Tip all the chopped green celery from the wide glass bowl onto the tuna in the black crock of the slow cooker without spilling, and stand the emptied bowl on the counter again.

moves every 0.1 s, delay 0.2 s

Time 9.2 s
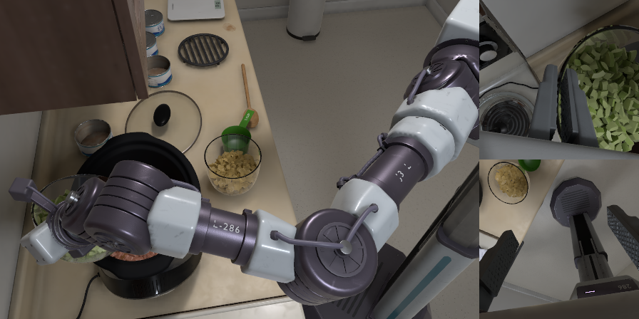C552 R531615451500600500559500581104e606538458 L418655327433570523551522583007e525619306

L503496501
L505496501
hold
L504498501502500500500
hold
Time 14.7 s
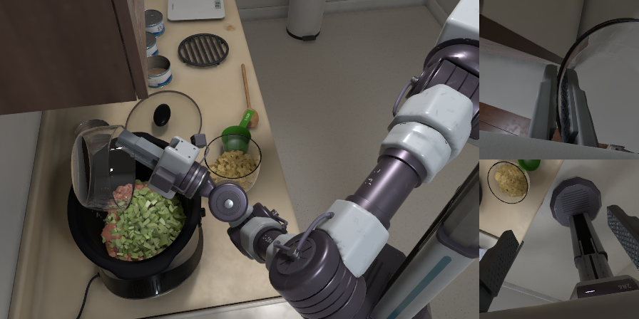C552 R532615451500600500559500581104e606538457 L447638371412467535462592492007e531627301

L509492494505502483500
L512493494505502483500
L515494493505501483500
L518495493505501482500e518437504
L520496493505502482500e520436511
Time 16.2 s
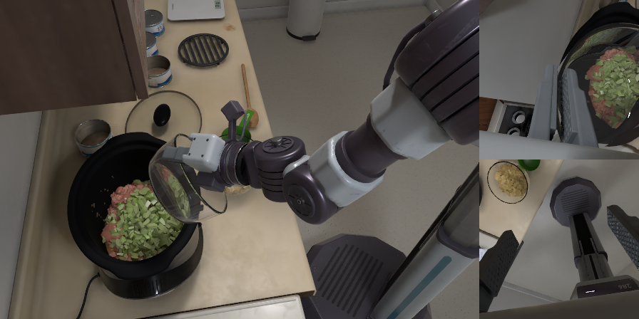C552 R532614451500600500559500581104e605538457 L475643359426549545562576520007e555552317

L523522494506501482500e500503497
L522524495505501482500e492504500
L522527496505502481500
L521529496506502481500
L521533496506501481500
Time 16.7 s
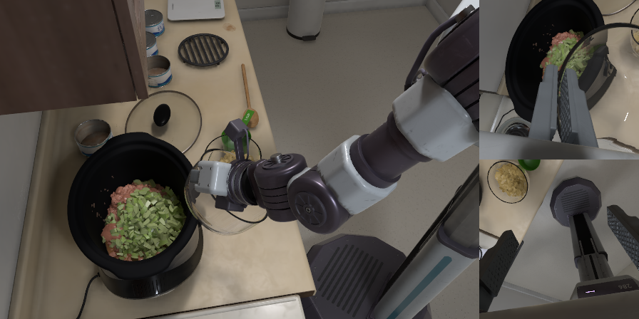C552 R532614451500600500559500581104e605538457 L486656356447566553584548525007e556553314

L519535496505501482500
L519539496505501481500
L518541497506501481500e471533491
L516545498506501481500
L514548499505501481500
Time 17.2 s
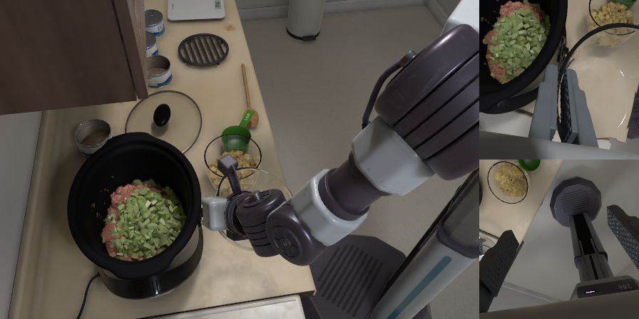C552 R532614451500600500559500581104e605538458 L495676354473574561596513526007e544565310

L514551499505501484500
L513553499504501488500
L512554499502500493500
L510552499500500497500
L508546499
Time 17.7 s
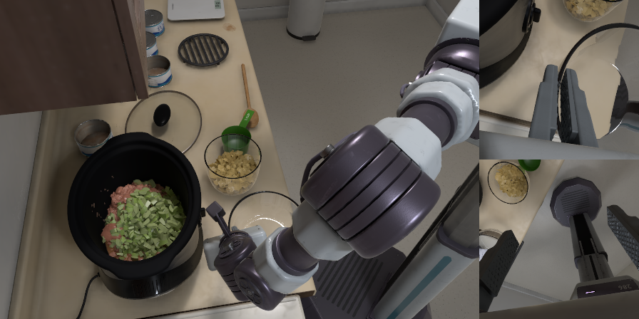C552 R532615451500600500559500581104e606538458 L500701353492573567596489524007e533591303

L505539500
L503528500
L502518500
L502510500
L503506500
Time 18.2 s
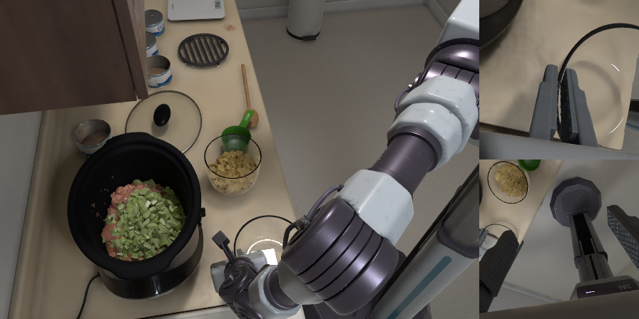C552 R532614451500600500559500581104e606538458 L502723353492574567596488524007e532610299

hold
L503499500501500498500
hold
hold
L501498500500500499540
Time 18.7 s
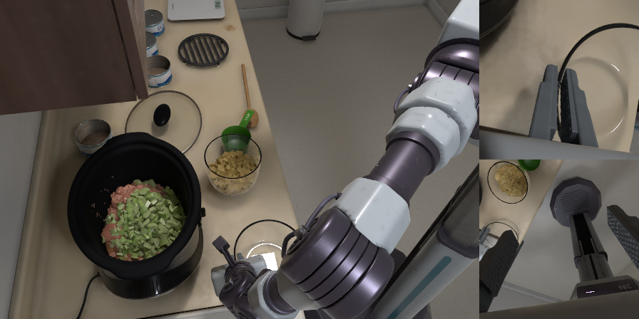C552 R532614451500600500559500581104e605538458 L503726353493574567596487524007e532612299

L502497500500500499540
L502496499500500499540
L502496498500500499540
L502495497500500500540
L502490495
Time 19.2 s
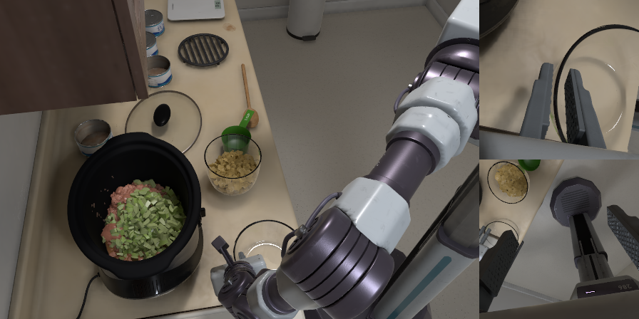C552 R532614451500600500559500581104e605538458 L503725353494574567596486524024e532612299

L503479489
L503468484
L504463481
L504460481e501466508
L504460481
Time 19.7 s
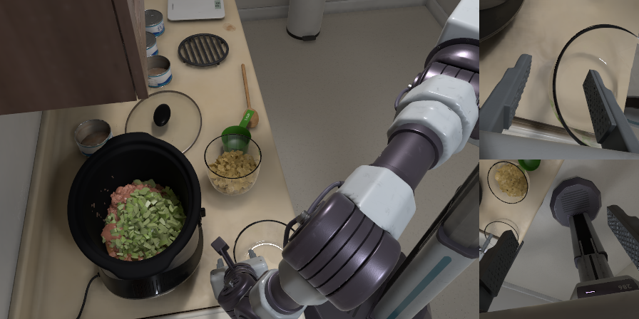C552 R532615451500600500559500581104e605538458 L503715347493574567596486524059e533599301

L504464482
L502472487
L502482492
L502491496
hold
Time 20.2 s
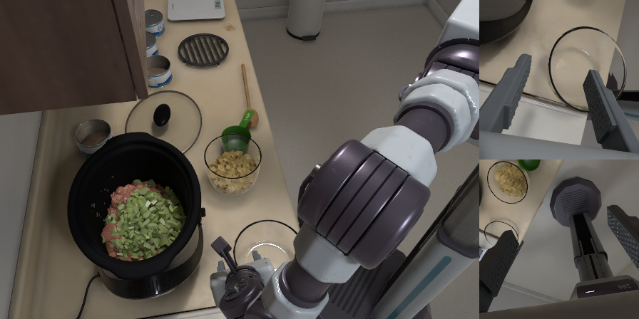C552 R532614451500600500559500581104e605538457 L504698338493574567596486524059e535585304

hold
hold
hold
hold
hold
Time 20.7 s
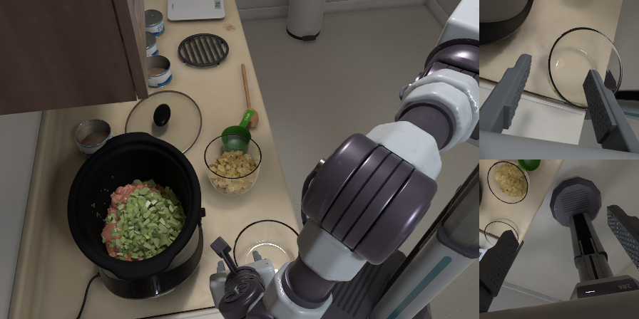C552 R532614451500600500559500581104e605538458 L504697338494574567596486524059e535585304

hold
hold
hold
hold
hold
